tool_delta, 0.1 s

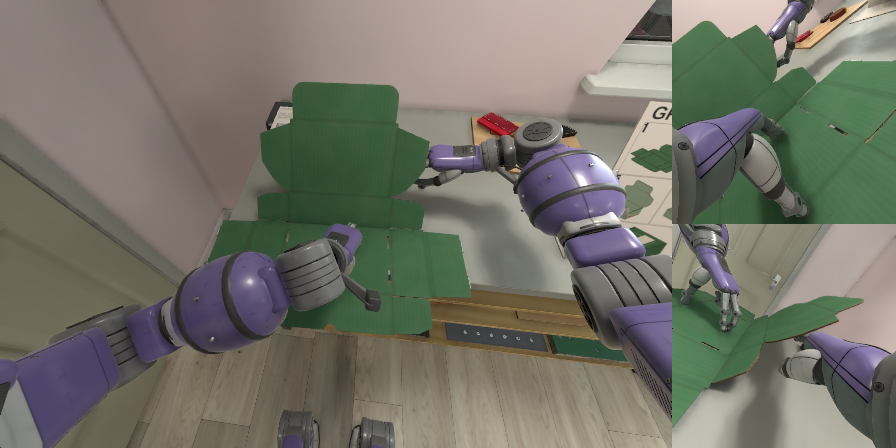R 193 439 408, -38 92 9, -89 -39 23, 56, tips 24 76 102, 25 141 100, 4 153 102, -18 145 97. L 21 476 232, 2 100 6, -32 6 -94, 96, tips 15 11 123, 24 -106 124, 6 -106 125, -10 -40 66. Base. Head 5 55. Camera 1291, 0 82 57, 100 0 0

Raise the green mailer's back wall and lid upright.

R494495512497497503502t500499502i502502497r500500500 L497501509500500499500t502496501i500500500m499499500r500500500 E499500
